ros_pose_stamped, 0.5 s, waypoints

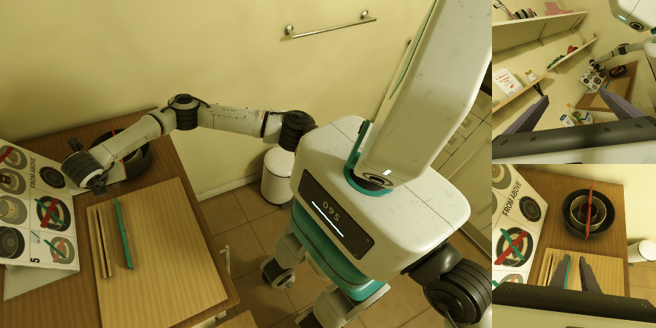R 543 -465 138, -6 -48 -88, -99 12 0, 26. L 286 340 444, 62 -78 -7, -73 -54 -42, 128. Base. Camera 474 151 845, -36 -52 -77, -85 53 3
right_pose: {position: {x: 0.5434, y: -0.4646, z: 0.1385}, orientation: {x: 0.644, y: -0.723, z: 0.164, w: 0.187}}
right_gripper: {position: 0.0261}
left_pose: {position: {x: 0.2863, y: 0.3404, z: 0.4443}, orientation: {x: 0.575, y: -0.452, z: 0.664, w: 0.156}}
left_gripper: {position: 0.1280}
base: {forward: 0.0000, left: 0.0000, turn_left: 0.000}

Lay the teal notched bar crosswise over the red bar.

right_pose: {position: {x: 0.5627, y: -0.3963, z: 0.1072}, orientation: {x: 0.644, y: -0.723, z: 0.163, w: 0.187}}
left_pose: {position: {x: 0.2864, y: 0.3405, z: 0.4443}, orientation: {x: 0.575, y: -0.452, z: 0.664, w: 0.156}}
base: {forward: -0.0003, left: 0.0000, turn_left: 0.000}
